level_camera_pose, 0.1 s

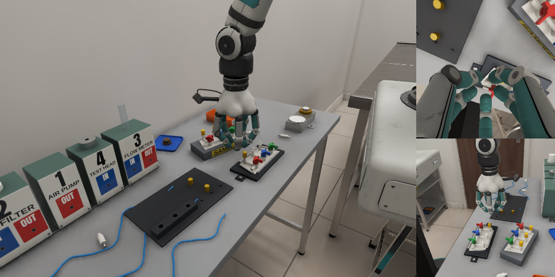R 57 349 602, 0 100 0, 93 0 36, 25, tips 0 -20 147, 19 -6 147, 12 16 146, -12 17 147, -20 -6 147. Camera 452, -2 49 87, 100 5 0
R514587401500600500593500536025t500500500i500500500m500500500r500500500l500500500

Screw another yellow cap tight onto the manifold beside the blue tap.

R509587395500600499566500575025r500500499
